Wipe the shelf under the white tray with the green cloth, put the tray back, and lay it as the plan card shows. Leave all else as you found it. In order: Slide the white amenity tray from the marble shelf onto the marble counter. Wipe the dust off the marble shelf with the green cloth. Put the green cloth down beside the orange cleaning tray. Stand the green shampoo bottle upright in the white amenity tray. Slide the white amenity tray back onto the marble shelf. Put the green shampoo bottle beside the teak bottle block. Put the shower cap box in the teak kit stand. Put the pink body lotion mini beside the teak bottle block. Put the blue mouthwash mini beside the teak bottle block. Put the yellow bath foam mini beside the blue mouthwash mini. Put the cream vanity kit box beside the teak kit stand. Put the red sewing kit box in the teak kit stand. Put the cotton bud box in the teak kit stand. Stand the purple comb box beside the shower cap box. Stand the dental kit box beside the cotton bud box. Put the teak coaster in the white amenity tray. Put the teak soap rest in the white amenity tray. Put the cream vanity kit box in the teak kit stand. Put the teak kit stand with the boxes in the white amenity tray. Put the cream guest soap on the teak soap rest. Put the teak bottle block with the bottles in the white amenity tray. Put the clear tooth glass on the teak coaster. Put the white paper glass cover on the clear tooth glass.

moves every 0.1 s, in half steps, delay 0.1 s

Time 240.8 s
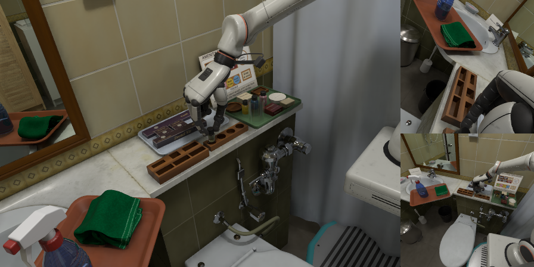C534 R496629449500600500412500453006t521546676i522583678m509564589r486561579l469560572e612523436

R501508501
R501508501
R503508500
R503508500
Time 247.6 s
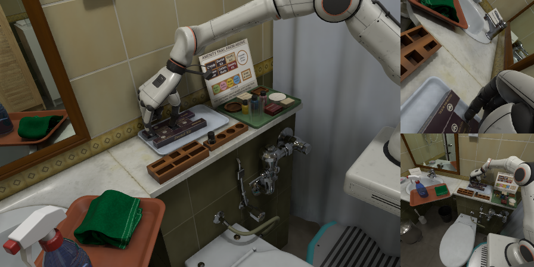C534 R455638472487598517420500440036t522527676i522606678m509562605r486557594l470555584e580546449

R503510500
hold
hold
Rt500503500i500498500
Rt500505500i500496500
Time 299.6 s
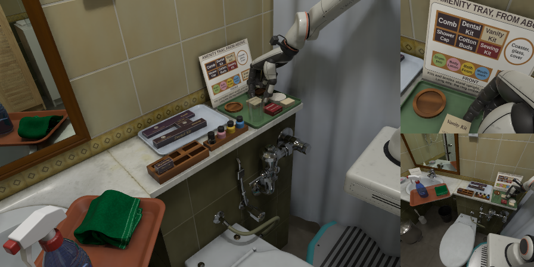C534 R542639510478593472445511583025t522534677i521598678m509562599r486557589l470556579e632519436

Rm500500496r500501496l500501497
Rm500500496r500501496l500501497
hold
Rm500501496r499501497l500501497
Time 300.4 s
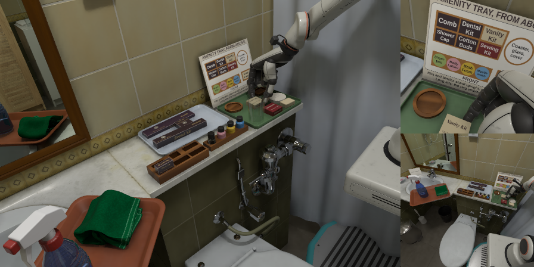C534 R542639510478593472445511583025t522534677i521598678m509563589r486559581l469559572e632519436

R503488500r500502499
R503468500
R494454500504496499500
R480456499512488492500
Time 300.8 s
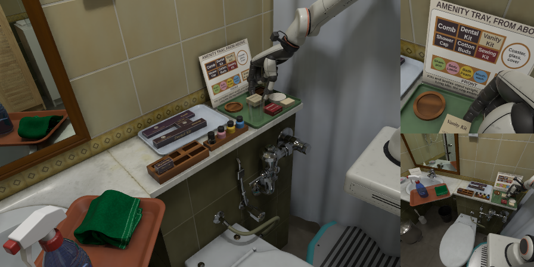C534 R541633510478594473445510583026t522534677i521598678m509564589r486561580l469559572e634519433

R469462493518480487500
R460466482519476485500
R456470469519474485500
R455474462521472484500
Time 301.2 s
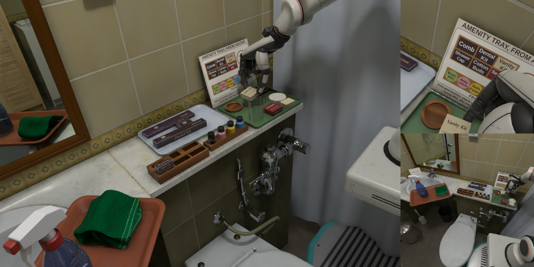C534 R534626507492598484432506573026t522534677i521598678m509564589r486561580l469559572e634519431

R455474459521472484500
R457478458522474486500
R456480457523474487500
R457480455522474488500
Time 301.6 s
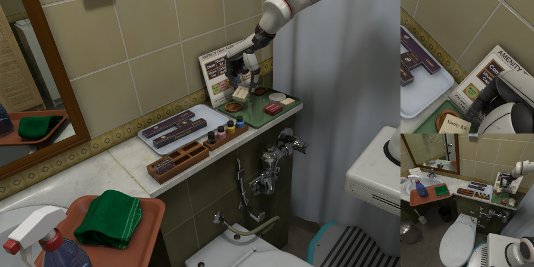C534 R525621498505600502419503559026t522534677i521598678m509564589r486561580l469559572e633519430

R457480452523474487500
R459484451525476489500
R457484450526476490500
R460486450526476493500
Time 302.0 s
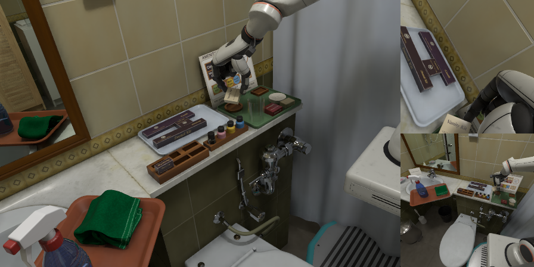C534 R516617489512597523410501543026t522534677i521598678m509564589r486561580l469559572e631519429

R460488450526476493500t500511498
R462488448527476494500
R462490448527476494500
R463492447529476496500
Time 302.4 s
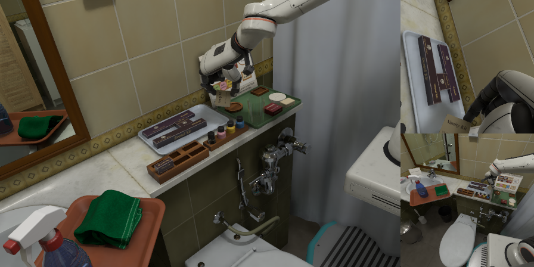C534 R507615478510589545403498526026t521534677i521598678m509564589r486561580l469559572e628519428

R465494449528476499500
R465494449528476499500
R466496450527476500500
R467496449528476502500
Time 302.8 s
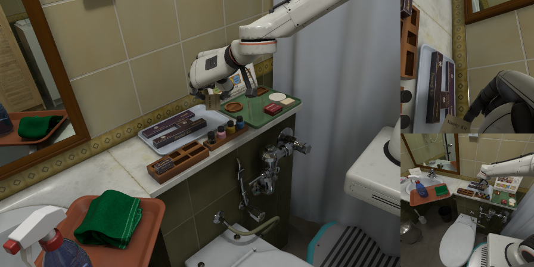C534 R497613467500575566400495505026t521534677i521598678m509564589r486561580l469559572e625519426

R467498449530476503500
R467500449528476504500
R472504450525474504500
R472504450527474506500
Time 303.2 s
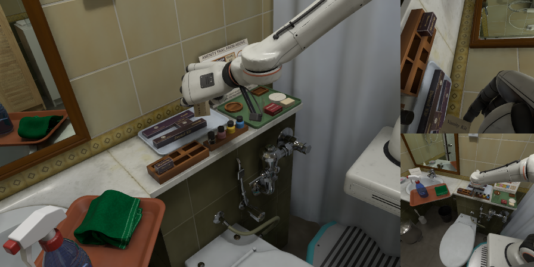C534 R490612457487561578401494488026t521534677i521598678m509564589r486561580l469559572e621520424

R473508452527474506500
R474514450524472506500
R478516452524470506500
R483526454524468506500
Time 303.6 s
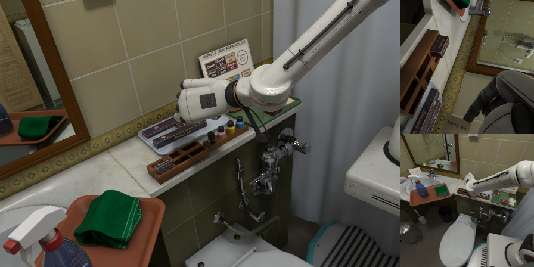C534 R483614446468544584406494467026t521534677i521598678m509564589r486561580l469559572e616521421

R491536460520470504500
R504548469516474499500
R511550482510482496500
R510548493504490496500
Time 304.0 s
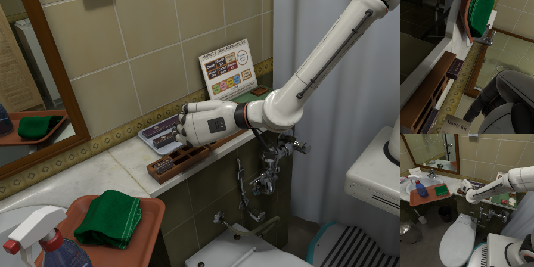C534 R482623439452534581414499450026t521534677i521598678m509564589r486561580l469559572e612523420

R507534502
hold
R503500503500500500500
hold
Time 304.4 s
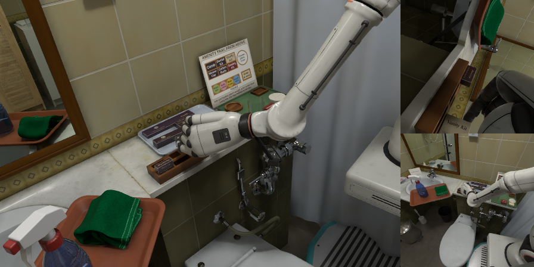C534 R482627439451534580415500448026t521534677i521598678m509564589r486561580l469559572e609524420

hold
hold
R501498501501500499500
hold
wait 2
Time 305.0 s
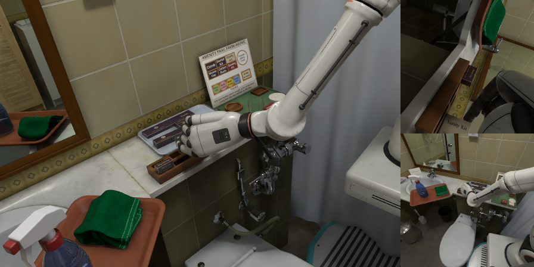C534 R482627439451533581415501448026t521534677i521598678m509564589r486561580l469559572e609524420

R504498502499500501500
R504498502498500504500
R504498502498500504500
R503500500498500504500
hold
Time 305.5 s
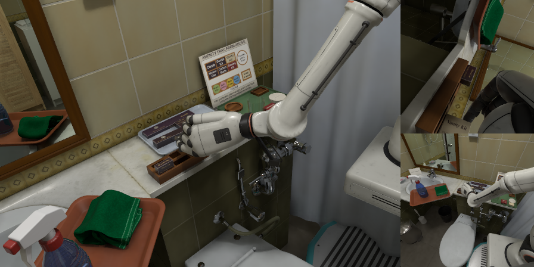C534 R483627439450533580415498448026t521534677i521598678m509564589r486561580l469559572e609524420

R504500502497500503500
R504502502
R503506503
R501510501
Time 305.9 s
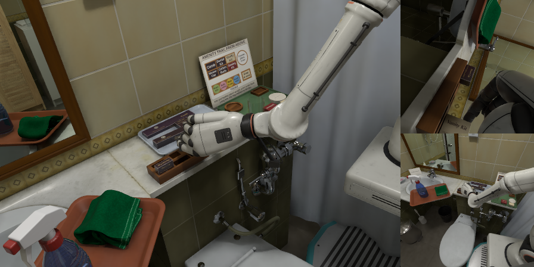C534 R483628439450534580415496448026t521534677i521598678m509564589r486561580l469559572e608524420

R501510501
R503510500
R503510500
R500508500501500501500
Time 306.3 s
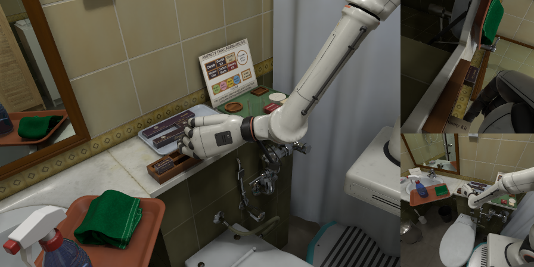C534 R483631439450534580415496448026t521534677i521598678m509564589r486561580l469559572e606525419

R500508500
R501510501
R503510500
R503510500
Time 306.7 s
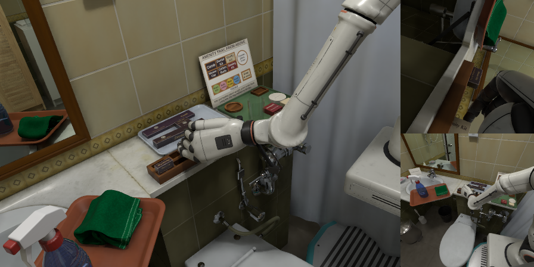C534 R483633439450533580415496448026t521534677i521598678m509564589r486561580l469559572e604526419

R503508500
R501504501
hold
hold
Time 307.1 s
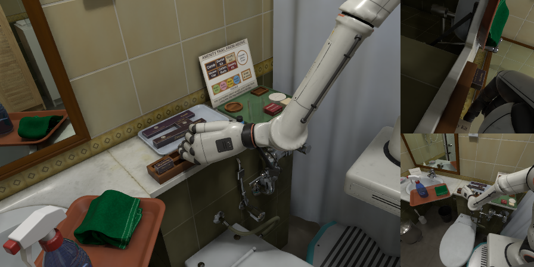C534 R483634439450533580415496448026t520534677i521598678m509564589r486561580l469559572e603526419

Rt501509498i502492499
Rt500503500i500497500
Rt500499500i500501500
Rt500499500
Rt500498500i500502500
Rt500498500i500502500
Rt501495500i500505500m500499503r500499502l500499502
Rt501494500i500506500m500499508r500498506
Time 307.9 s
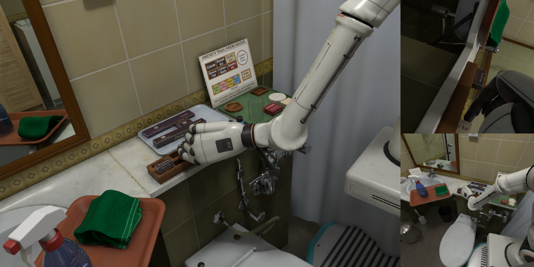C534 R483635439450533580415496448031t520531677i521601678m509564589r486561580l469559572e603527419

Rm500499508r500498504l501497507
Rm500500509r500498509l501499504
Rm500499508l501498507
Rm499499506r500499506l501499506
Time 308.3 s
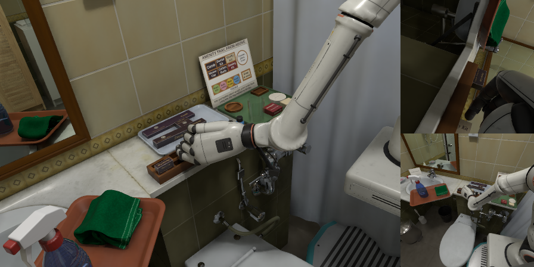C534 R483635439450533580415496448038t521526677i521607678m509563600r486558589l469557578e603527419

R503496500r500500503l501498504
R504488496m500500502r500500502l500500502
R507478493l500500501
R508470490
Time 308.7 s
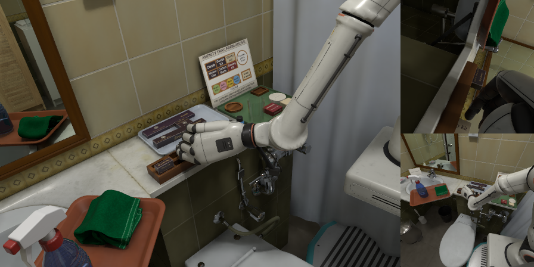C534 R483633438450533580415496448038t521526677i521607678m509562605r486557593l470555584e605526419

R509468489
R506478492
hold
hold
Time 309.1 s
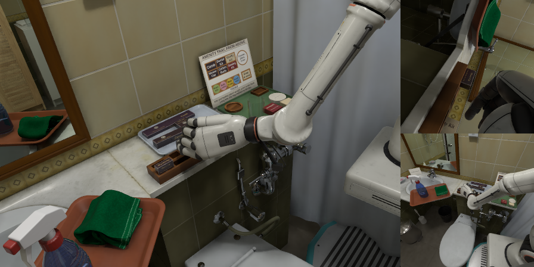C534 R484628436450533580415496448038t521526677i521607678m509562605r486557593l470555584e609524419

hold
R507480502497502503500t500504500i500496500
R514460504494506505500t500506500i500494500
R529446514490512507500t500506500i500493500
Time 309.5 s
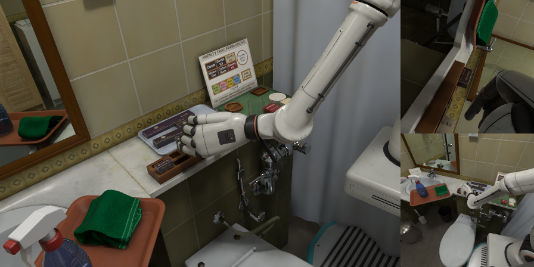C534 R486623437451534580413492451031t521530677i521603678m509562605r486557593l470555584e613523419

R542446526485518508500t500505500i500494500
R553450538481524506500t500503499i500495499
R560458546479528503500t500501500i500498500
R561468550477530504500t500501500
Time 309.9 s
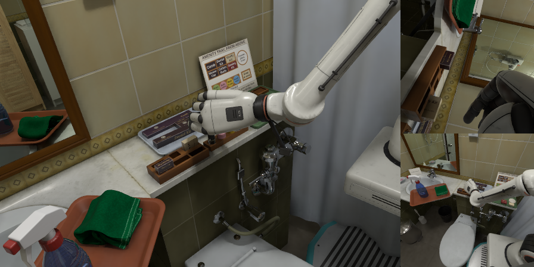C534 R498613446464545582407482469026t521534676i521599678m509562605r486557593l470555584e628519423

R561476550477530504500
R560482551477530502500
R557486551477530502500
R557490551477530502500
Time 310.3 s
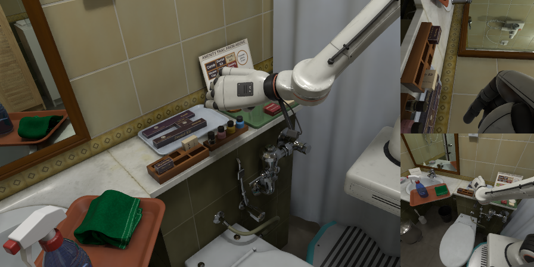C534 R510611455478557579403477489025t521534677i521599679m509562605r486557593l470555584e640518426

R555494550477530502500
R554496551477530502500
R551500551479530503500
R551502548479530503500
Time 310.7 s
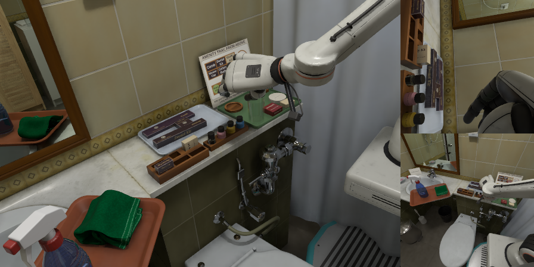C534 R523611467494571570405475517025t521534677i521599679m509562605r486557593l470555584e649519426

R551504548477530502500
R548506548477530502500
R547510546479532503500
R547512546480532502500
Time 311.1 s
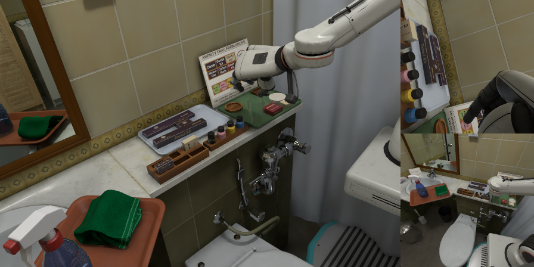C534 R533613475505581558411478539025t521534677i521599679m509562605r486557593l470555584e654519425

R544514546480530502500
R543520545480530502500
R544524543480530502500
R542530540480530499500
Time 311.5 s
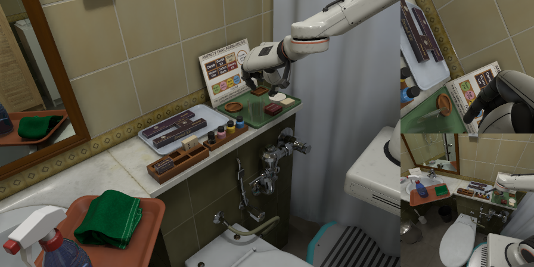C534 R544619485516591539424486564025t521534677i521599679m509562605r486557593l470555584e654519423

R538534539480530499500
R531542534483526496500
R525546528485520495500
R515544516490512495500
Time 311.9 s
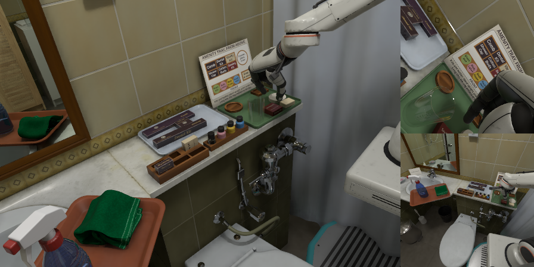C534 R550628491524594524435497576025t521534677i521599679m509562605r486557593l470555584e647518423

R507536507496506496500
R503522503
hold
R501498499500500500500
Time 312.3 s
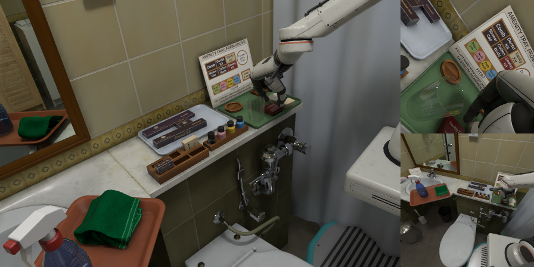C534 R551633491527594521437500578025t521534677i521599679m509562605r486557593l470555584e642518425

R501498499
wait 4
R500500500
hold
hold
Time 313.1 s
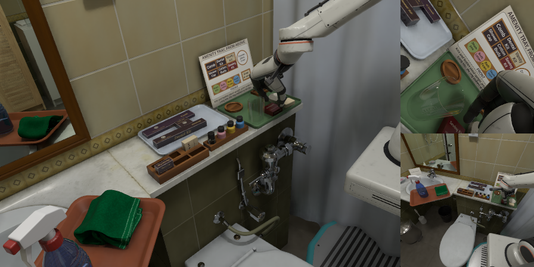C534 R551633491527594521438500578025t521534677i521599679m509562605r486557593l470555584e642518425

hold
R500512500
R500524500
R501524501
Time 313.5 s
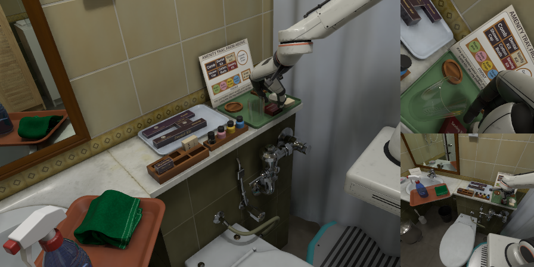C534 R551636491527594521438500578025t521534677i521599679m509562605r486557593l470555584e640518425

R499516501
R484508506501500501500
R470502514i500499499
R462500518
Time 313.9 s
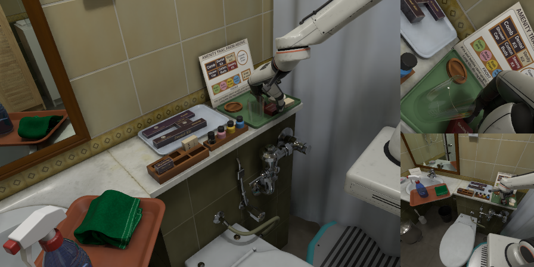C534 R546638493527594521438500578030t519529677i521598678m509562605r486557593l470555584e636518427

R464500516t503505500
R475498511501500501500t505511499
Rt508517498
Rt509522497
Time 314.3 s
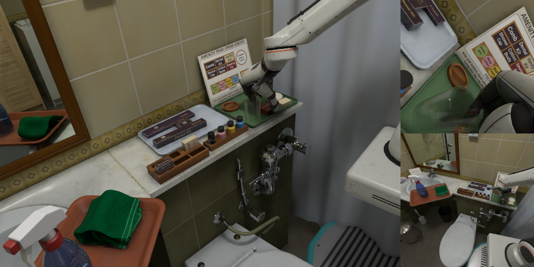C534 R543638494528594521438501578040t516519678i522598678m509562605r486557593l470555584e631519429

Rt510525497
Rt510528496
Rt511531495
Rt512533494
R491498505t513535494
Rt513537493
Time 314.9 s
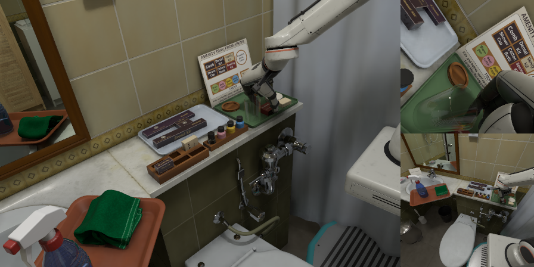C534 R544638494528594521438501578038t517522677i522598678m509562605r486557593l470555584e631519429

R500500503500500500500t514539492
Rt515541491
Rt514540490
Rt513540490
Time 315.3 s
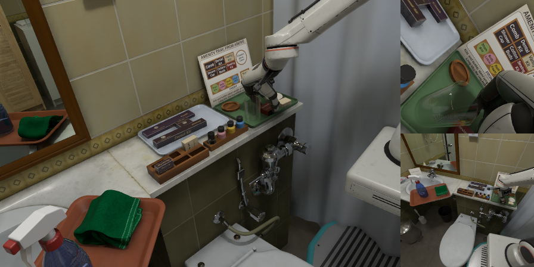C534 R545638493530593519438504578032t519527677i522598678m509562605r486557593l470555584e631519429

R488500508t513540489
Rt514541489
Rt514535490i500507500
Rt514531491i500510501
Rt514530491
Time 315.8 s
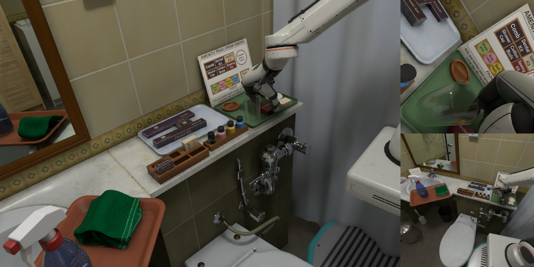C534 R545638493531593519438504578035t520528677i522605678m509562605r486557593l470555584e631519429

Rt514529492i500504500
hold
Rt513529493
Rt513528493
Rt513528494
Rt512527494
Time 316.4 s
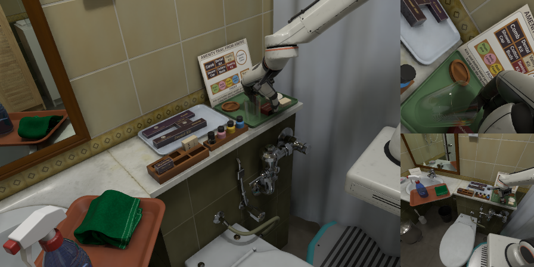C534 R545638493530593520437504578039t522525677i522608678m509562605r486557593l470555584e631519429

hold
Rt512527495
Rt511526495
hold
Rt511526495
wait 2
Rt510525496
hold
R493492507
R491474508500500503500t510525496
R487460512494496500500t508524496
R488458514486490494500t498499500
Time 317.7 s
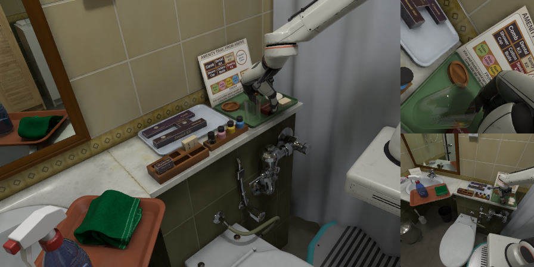C534 R543633495530594518436506577017t531547674i522608678m509562605r486557593l470555584e632519429

R487460509481482493500t492481503
R481460506478474496500t491480503
R477462504477470499500t494487501
R474468504480468502500
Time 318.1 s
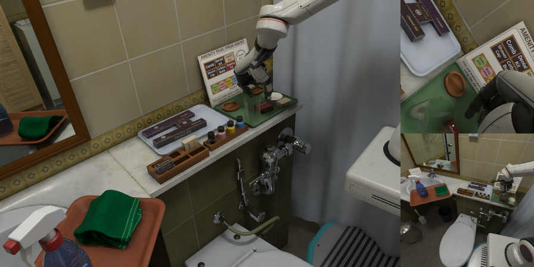C534 R539626496532594510426518565036t523528677i522609678m509562605r486557593l470555584e632519430

R476478506481466503500
R480486507484466503500
R490492509484466501500
R499496511485466498500
